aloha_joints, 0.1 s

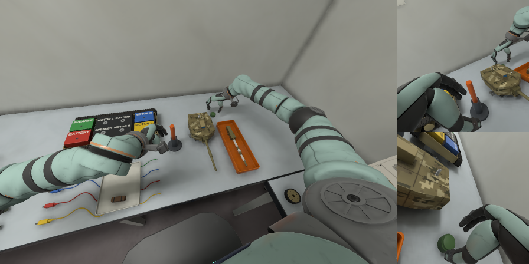R joints 58 61 -48 64 117 -62 -25, 623 -343 828, 0 0 -100, 71 70 0, 46, tips 13 10 105, 17 69 106, 4 68 106. L joints 69 37 -58 131 63 -102 131, 418 -42 951, 2 -46 -89, -99 10 -8, 47, tips 13 -10 104, 17 -69 106, 3 -69 105. Torso joints 209. Base. Head -22 43. Camera 157 -32 1323, 55 -27 -79, -37 -93 6
[1.204, 0.640, -1.013, 2.291, 1.105, -1.779, 2.286, 0.58, 0.013, -0.010, 0.104, 0.017, -0.069, 0.106, 0.003, -0.069, 0.105, 1.020, 1.062, -0.844, 1.125, 2.045, -1.078, -0.441, 0.57, 0.013, 0.010, 0.105, 0.017, 0.069, 0.106, 0.004, 0.068, 0.106, 0.209, 0.000, 0.000, 0.000, -0.383, 0.750]

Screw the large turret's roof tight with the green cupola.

[1.205, 0.640, -1.013, 2.290, 1.106, -1.779, 2.286, 0.58, 0.013, -0.009, 0.104, 0.017, -0.068, 0.106, 0.003, -0.068, 0.105, 1.008, 1.045, -0.842, 1.109, 2.037, -1.064, -0.460, 0.54, 0.013, 0.012, 0.105, 0.017, 0.068, 0.106, 0.004, 0.066, 0.106, 0.209, 0.000, 0.000, 0.000, -0.382, 0.750]
